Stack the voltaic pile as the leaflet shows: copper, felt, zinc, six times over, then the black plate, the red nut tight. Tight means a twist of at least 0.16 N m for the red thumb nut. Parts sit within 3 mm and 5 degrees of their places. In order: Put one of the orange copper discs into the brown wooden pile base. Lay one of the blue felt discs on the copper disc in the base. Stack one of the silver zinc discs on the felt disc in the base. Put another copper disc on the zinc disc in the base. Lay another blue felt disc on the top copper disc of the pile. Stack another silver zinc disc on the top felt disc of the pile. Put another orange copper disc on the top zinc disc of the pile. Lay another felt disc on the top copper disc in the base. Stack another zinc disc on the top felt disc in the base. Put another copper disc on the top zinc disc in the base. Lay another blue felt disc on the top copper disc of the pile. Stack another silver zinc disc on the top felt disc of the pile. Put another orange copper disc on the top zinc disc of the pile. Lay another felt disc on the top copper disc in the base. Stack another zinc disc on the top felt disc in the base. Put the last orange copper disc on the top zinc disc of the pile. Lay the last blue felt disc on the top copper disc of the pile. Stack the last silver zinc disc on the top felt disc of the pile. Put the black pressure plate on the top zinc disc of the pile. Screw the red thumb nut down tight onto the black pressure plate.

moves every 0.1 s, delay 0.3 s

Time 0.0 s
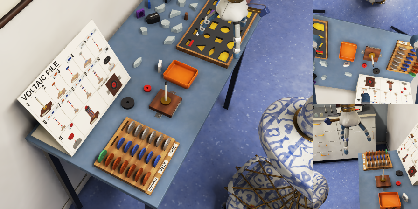C555 R548697450500600500429500429142t500418647i571541647m429541647e622642418

hold
R500497500
R500490500e500491500
R500483500e500482500
R500481500e500478500
R500484500e500482500
R500491500e500490500
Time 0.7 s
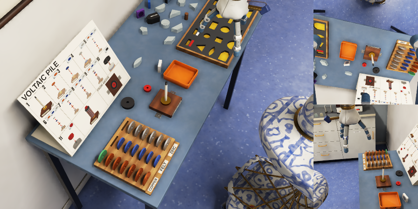C555 R548694450500600500429500429142t500418647i571541647m429541647e622640418

hold
hold
hold
hold
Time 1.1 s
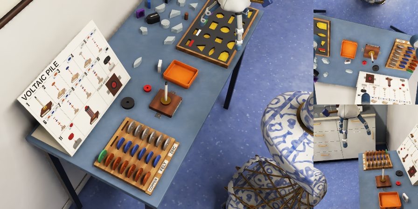C555 R548688449500600500429500429142t500418647i571541647m429541647e622633418

R495503498500505500500t500504500i497498500m503498500
R488508494500511500500t500509500i492495500m508495500
R479515489500518500500t500512500i490494500m510494500
R471521485500525500500t500510500i491495500m509495500
R466524482500529500500t500507500i491495500m509495500
R465525481500531501500t500505500i491495500m509495500
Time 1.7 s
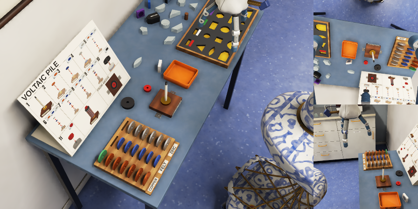C555 R544691448500600500421500438134t500425647i565537647m435537647e619634418

R465526481500532501500t500505500i491495500m509495500
R464526481500531501500t500506500i491495500m509495500
R463526481500531501500t500507500i491495500m509495500
R464526481500532501500t500508500i491495500m509495500
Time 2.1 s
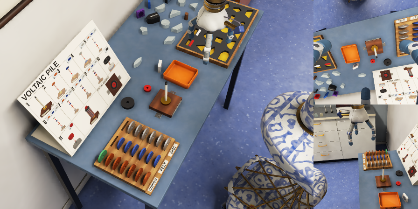C555 R531700441500600500404500473113t500434647i555532647m445532647e609636418

R464525482501532501500t500508500i490494500m510494500
R464525482501532501500t500508500i490494500m510494500
R463526481500531501500t500508500i490494500m510494500
R464526481500531502500t500508500i489494500m511494500
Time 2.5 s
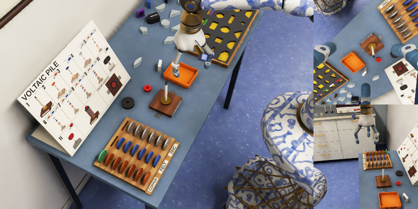C555 R516712432501600500402501521091t500442647i545526647m455526647e595642417

R464527482500532502500t500510500i489494500m511494500
R465527482500532502500t500512499i489493499m511494499
R466529482500531501500t500512499i489493499m511493499
R468531483500531501500t500512500i489493500m511493500
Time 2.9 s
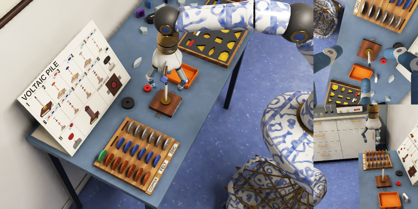C555 R500723424501600500423501564066t500452647i533519647m467519647e580652413

R472533485500530501500t500511500i490495500m510494500
R477533489500528502500t500511500i495498500m505498500
R486527493500521502500t500512500i496498500m504498500
R493518497500513501500t500509500i499499500m501500500
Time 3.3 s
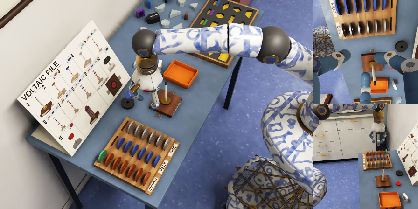C555 R485736415501600500462500593037t500467646i520511647m480511647e565668408

R497508500500507501500t500506497i489493495m511493495
Rt500502500i499500500m501499500
Rt500503499i496498498m504498498
Rt500511496i489494493m511494493
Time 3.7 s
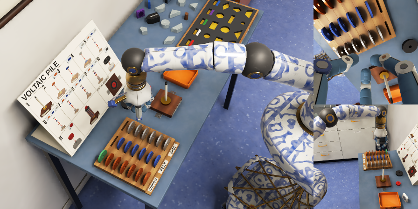C555 R479748412501600500494500600019t500481647i514508647m486508647e559678407

R500500500t500501501i503502501m497502501
B500505500
B500514500
B500522500
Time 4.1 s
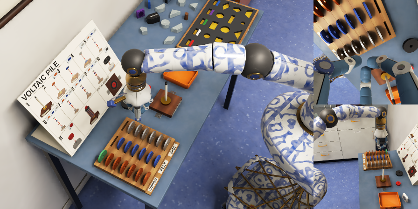C555 R478749412500600500496500600005t500486645i507504644m492504644e559678407

B500529500
B500535500
B500539500
B500540500
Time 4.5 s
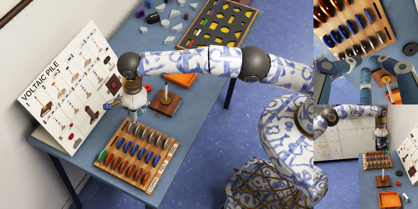C555 R474749408500600500496500600014t500484647i513508646m487507646e555678403

B500538500
B500533500
B500527500
B500520500
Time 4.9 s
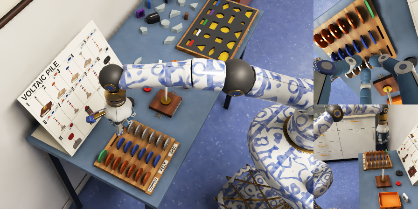C555 R462749396500600500496500600014t500484647i513508646m487507646e543678391

B500511500
hold
hold
hold
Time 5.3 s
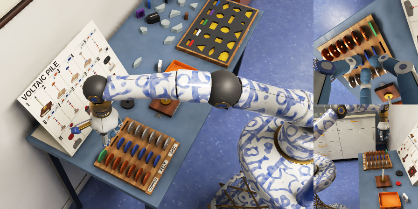C555 R454749388500600500496500600014t500484647i513508646m487507646e535678383

hold
hold
R500501500
R500506499
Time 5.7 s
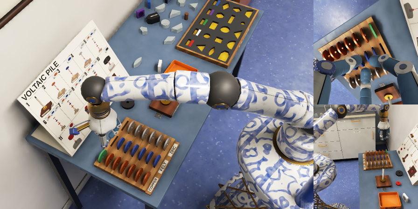C555 R453749387500600500496500600014t500484647i513508646m487507646e534678382

R500513499
R500523498
R500532497
R500539497
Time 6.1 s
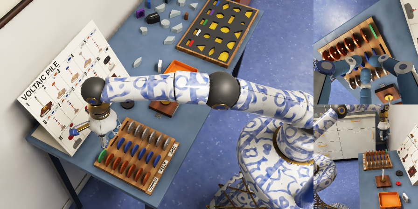C555 R453750387500600500496500600014t500484647i513508646m487507646e534679382

R500541497
R500535497
R500526498
R500518500
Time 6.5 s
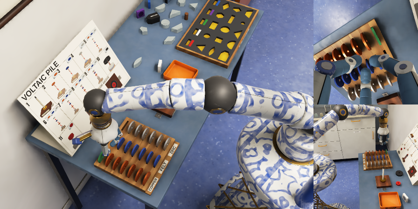C555 R453764386500600500496500600014t500484647i513508646m487508646e532683381

R500512500
R500506500
hold
hold
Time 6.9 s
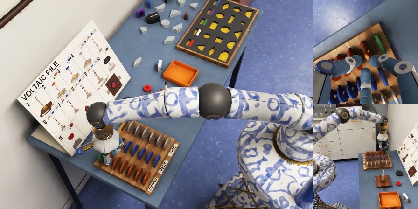C555 R453776385500600500496500600014t500484647i513508646m487508646e530688380

hold
hold
R500504500t500503500i498499500m502499500
R500508500t500505500i496498500m504498500
Rt500505500
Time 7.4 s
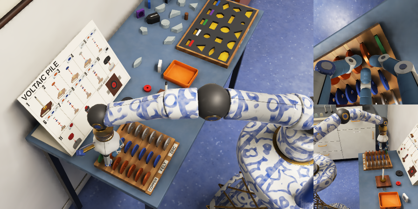C555 R453778385500600500496500600014t500484647i513508646m487508646e530689380

Rt500505500i496497500m504498500
Rt500505500i501500500m500500501
Rt500506500m499500500
Rt500503499i497498499m502499499
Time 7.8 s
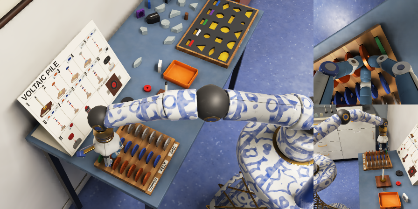C555 R453780385500600500496500600008t500488647i511507647m490506647e530690380

Rt500505496i489493494m509495495
Rt500510493i481489489m516491490
Rt500514491i478487485m518490488
R500495500i479488486m516492490
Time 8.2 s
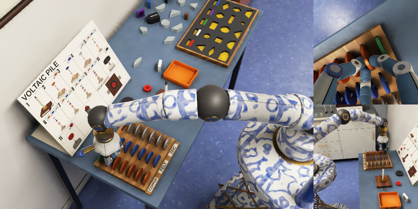C555 R453780385500600500496500600006t500492647i512507647m491505647e530690380

R501488500500500501500m516492489
R501478501501500504500i480488487
R501470503503499507500
R504465510505498511500
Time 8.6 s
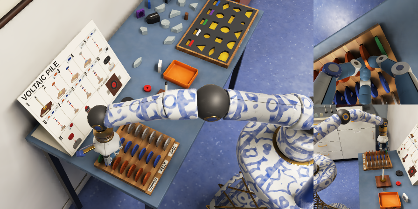C555 R453779385500600500496500600001t500493646i510506647m494502645e530690380

R506464519507498514500
R510468528507498516500
R513475537507497516500
R516483542507497515500
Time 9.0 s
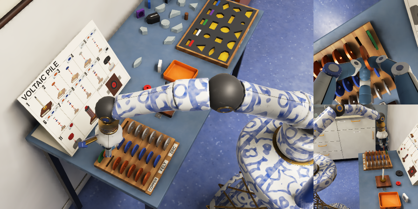C555 R453766389486599505494494600001t500493646i510506647m494502645e536676378

R518489545507497515500
R519493546507496516500
R520497545507496516500
R522499542507495516500
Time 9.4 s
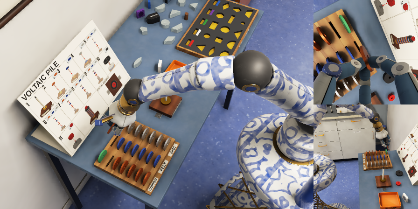C555 R458756406462592514493483598001t500493646i510506647m494502645e549658381

R525499538506495515500
R529498534506495515500
R532497529505494516500
R534497522504493516500
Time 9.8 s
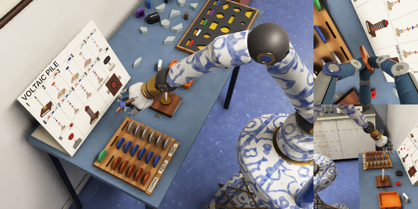C555 R467754425440578519492471595001t500493646i510507647m494502645e559649394

R537498517504492516500
R539499512503492516500e518504531
R541500510503492516500e515508530
R542500509502492516500e514513533
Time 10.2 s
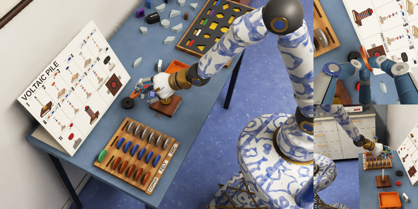C555 R481753437422560518492461592001t500493646i509507647m494502645e571646415

R543500510502491517500e514517538
R541501512502491517500
R539502514501492516500
R536504518501492516500
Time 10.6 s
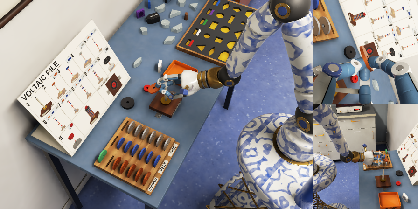C555 R499751441408539510491455589001t500493646i509507647m494502645e579648428

R531506520501492515500i481488487
R522509518500494511500
R513509514500497506500
R506506508
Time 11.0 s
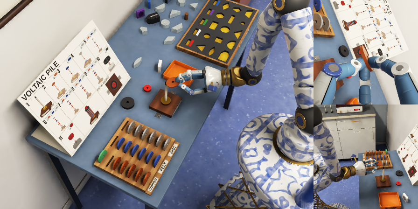C555 R515751448401515500492451587001t500493646i509507647m494502645e586659446

hold
hold
hold
hold
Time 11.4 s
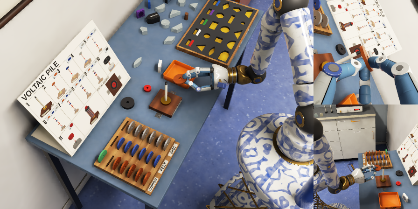C555 R520753453400507496493450587001t500493646i509507647m494502645e590668455

R493500500501500500500
R485501500503500500500
R479502500504500500500
R477503500504500500500
R480504500504500500500
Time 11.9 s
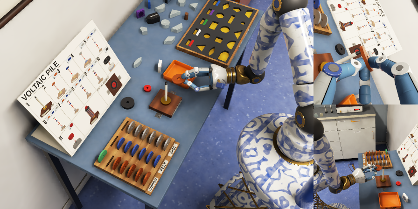C555 R518754453400507496493449586001t500493646i509507647m494502645e590668455

R485504500503500500500
R491502499
hold
hold
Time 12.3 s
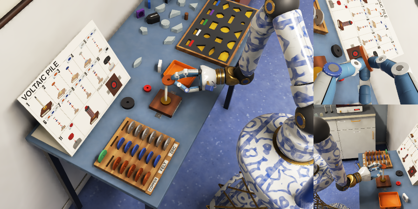C555 R509755453400507496493444583001t500493646i509507647m494502645e584670455

hold
R501500501
R502502501
R502505501
R500509500
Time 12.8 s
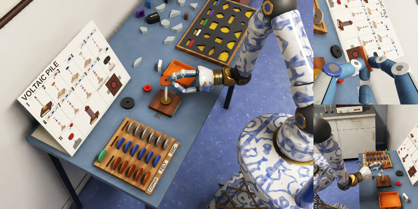C555 R507756452400507496493444582001t500493646i509507647m494502645e583671455

R500513500
R500517500
R500522500
R500527500
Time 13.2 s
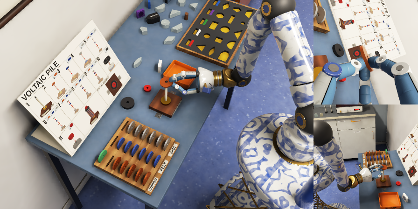C555 R508759453400507496493444582001t500493646i509507647m494502645e583673456

R501531500
R501533500
R501528500e493528507
R501520500
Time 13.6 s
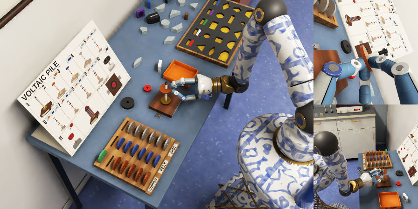C555 R508769453400507496493444582001t500493646i509507647m494502645e581683461

R501510499
R501503500
hold
hold
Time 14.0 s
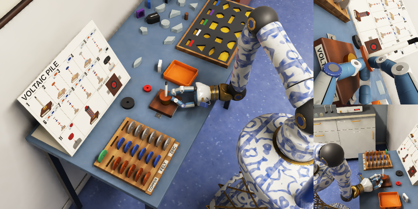C555 R508780453400507496493444582001t500493646i509507647m494502645e578695464

Rt500510494i486490491m512494492
R502499500t500504498i495497497m504498497
R503499500t500499500i501500500m499500500
R504499500t500499500i501501500m499501500
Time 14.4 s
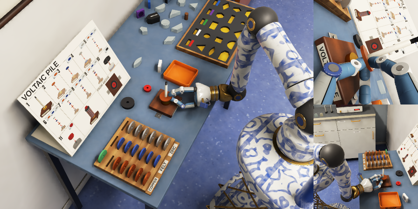C555 R508781453400507496493444582001t500493646i509507647m494502645e578696464

R507499500t500498500i501501500m499501500
R509497500t500498499i501501499m499501499
R509488498499501495500t500497499i503501499m498502499
R506477495497503489500t500496500i502500500m497502501
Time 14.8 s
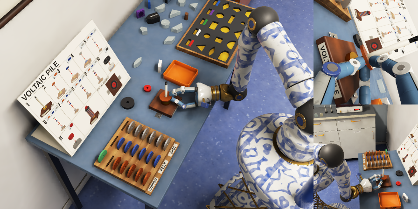C555 R509780453400507496493444582005t500491646i511508647m491502645e578695464

R495470488495505483500m497503501
R484470481493506480500t500497501m497503502
R475477474493506478500
R470486470493506476500
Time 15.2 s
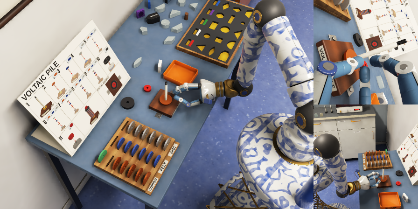C555 R512774451402519499489447584011t500487646i513509647m489504645e580685462

R467493469494507476500m499501501
R466496469494507476500
R465497469494507476500
R465498470494507476500
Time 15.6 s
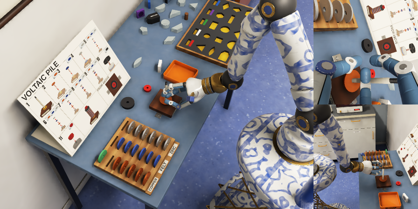C555 R501767440414550504482461590014t500485646i513508647m487507646e575658439

R465498469494508476500
R465499469494508476500
R465499469494508476500e466512461
R465501470495508476500e463521469
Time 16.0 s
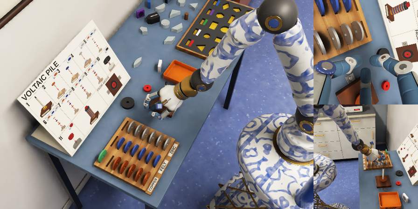C555 R486767426437578506481476595015t500485647i513508647m487507647e569649419

R466505472496508476500
R468509472496508477500
R473516477496508480500
R480522484496506483500
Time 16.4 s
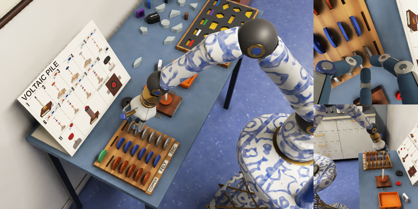C555 R472767412470595504486491599015t500485647i513508647m487507647e555654403

R489521492497504490500
R496515498
R500507500500500500500
hold
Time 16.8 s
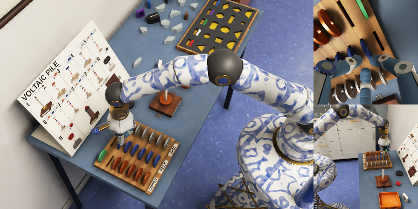C555 R462775402499600500495500600015t500485647i513508647m487507647e537674397

hold
hold
hold
hold
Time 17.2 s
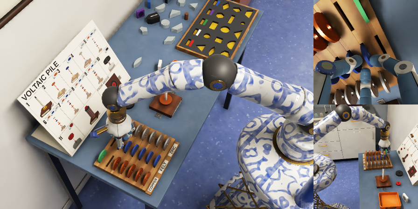C555 R462778402500600500496500600015t500485647i513508647m487507647e534679397

R500504500t500505500i495497500m505497500
R500507500
R500505500t500505500i495497500m505497500
R500502500t500499500i499499499
Rt500504498i493495496m506497496
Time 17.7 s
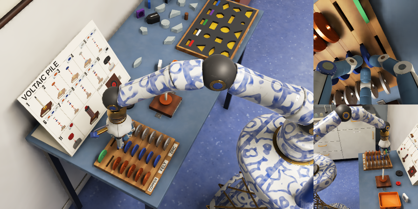C555 R462780402500600500496500600011t500487647i512507647m488506647e534679397

Rt500508495i487492492m512495492
Rt500512494i483490490m515493490
Rm513495492
Ri484491490
